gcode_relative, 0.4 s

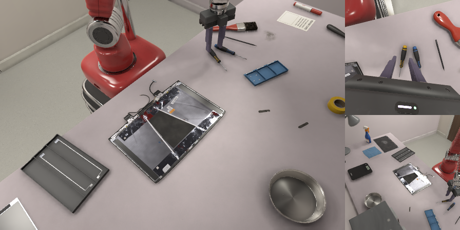R 348 280 55, 0 -1 -100, 37 93 -1, 44. Camera 797 -412 720, -43 39 -82, 74 67 -6

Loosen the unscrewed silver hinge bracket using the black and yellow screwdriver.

G91 G1 X-3.2 Y2.8 Z-0.5 A0.0 B-0.2 C-1.0 S44.5
